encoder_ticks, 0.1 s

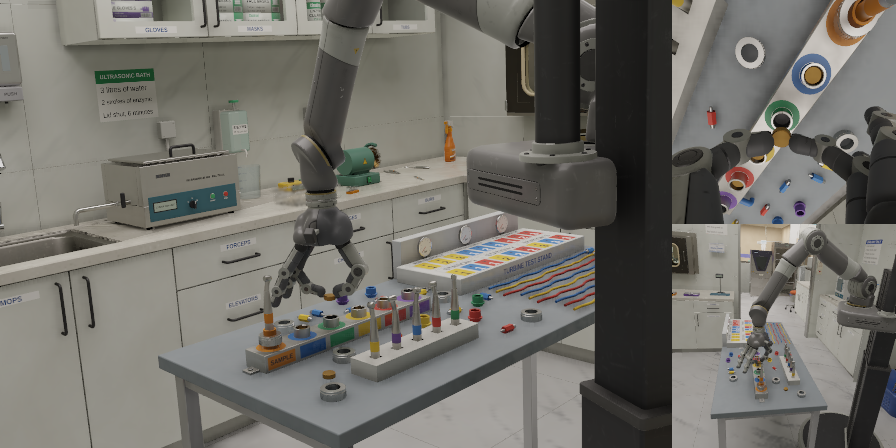R joints -40 55 -13 99 14 34 -50, 533 276 915, -1 0 -100, 58 81 -1, 15, tips 0 -23 158, 30 99 175, 0 15 160, -30 99 175. Torso joints 941. Base. Camera -856 693 1338, 94 -30 -19, -31 -95 -6
1590,2669,1902,3175,2202,2436,1479,15,0,-23,158,30,99,175,0,15,160,-30,99,175,941,0,0,2048

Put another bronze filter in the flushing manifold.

1595,2695,1909,3168,2219,2407,1479,0,0,-17,155,30,99,175,0,7,156,-30,99,175,941,0,0,2048
